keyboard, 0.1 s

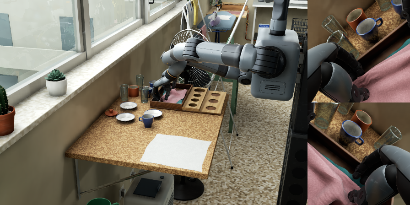R 91 753 2015, 7 100 -5, -97 8 22, 23, tips 17 27 124, 25 66 125, 6 66 124, -14 64 121. L 48 753 1861, 7 100 1, 94 -7 -33, 23, tips 17 -27 123, 25 -67 125, 6 -66 124, -14 -64 121. Base. Camera 794, 0 39 92, 100 0 0

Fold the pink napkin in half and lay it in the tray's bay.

R> d1 r1 s1 L> d1 r1
